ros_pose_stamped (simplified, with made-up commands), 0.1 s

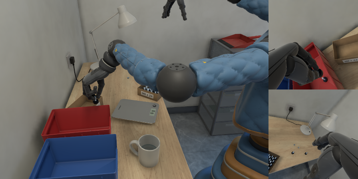R 551 4 1210, 0 0 -100, 100 0 0, 96, tips 17 -13 122, 29 106 124, 6 107 125, -18 107 121. L 585 519 970, 0 0 -100, -65 -76 0, 0, tips 17 -39 123, 24 -55 124, 6 -56 125, -13 -41 63. Camera 26 893 1384, 58 -63 -51, -75 -67 -2
right_pose: {position: {x: 0.5509, y: 0.0040, z: 1.2099}, orientation: {x: 0.707, y: 0.707, z: -0.001, w: 0.000}}
right_gripper: {position: 0.0960}
right_thumb: {thumb_x: 0.0168, thumb_y: -0.0127, thumb_z: 0.1219}
right_index: {index_x: 0.0291, index_y: 0.1059, index_z: 0.1235}
right_middle: {middle_x: 0.0056, middle_y: 0.1070, middle_z: 0.1246}
right_ring: {ring_x: -0.0180, ring_y: 0.1068, ring_z: 0.1211}
left_pose: {position: {x: 0.5846, y: 0.5188, z: 0.9705}, orientation: {x: 0.937, y: -0.349, z: -0.001, w: 0.002}}
left_gripper: {position: 0.0000}
left_thumb: {thumb_x: 0.0169, thumb_y: -0.0391, thumb_z: 0.1233}
left_index: {index_x: 0.0242, index_y: -0.0551, index_z: 0.1239}
left_middle: {middle_x: 0.0056, middle_y: -0.0557, middle_z: 0.1250}
left_ring: {ring_x: -0.0132, ring_y: -0.0406, ring_z: 0.0635}

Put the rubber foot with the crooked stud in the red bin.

right_pose: {position: {x: 0.5510, y: 0.0037, z: 1.2097}, orientation: {x: 0.707, y: 0.707, z: -0.001, w: 0.000}}
left_pose: {position: {x: 0.5847, y: 0.5697, z: 0.9585}, orientation: {x: 0.936, y: -0.353, z: -0.001, w: -0.002}}
left_thumb: {thumb_x: 0.0168, thumb_y: -0.0407, thumb_z: 0.1228}
left_index: {index_x: 0.0243, index_y: -0.0548, index_z: 0.1238}
left_middle: {middle_x: 0.0056, middle_y: -0.0546, middle_z: 0.1242}
left_ring: {ring_x: -0.0132, ring_y: -0.0406, ring_z: 0.0638}
